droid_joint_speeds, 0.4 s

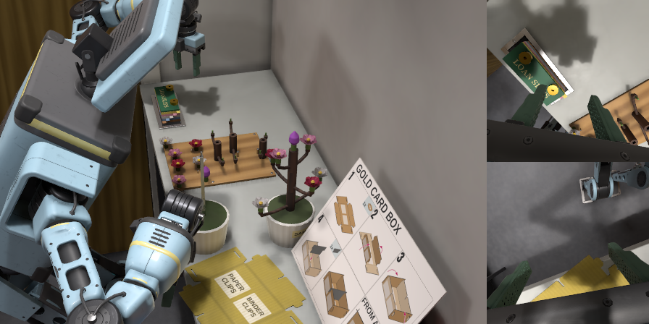R joints 93 74 -56 144 100 -103 70, 289 -296 79, -20 0 -98, 0 100 0, 110. L joints 112 101 -63 121 101 -103 -107, 331 502 167, 0 0 -100, 78 -63 1, 60. Torso joints 326. Base. Camera 390 -1347 1183, 5 80 -60, 100 -6 0

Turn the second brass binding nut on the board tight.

done
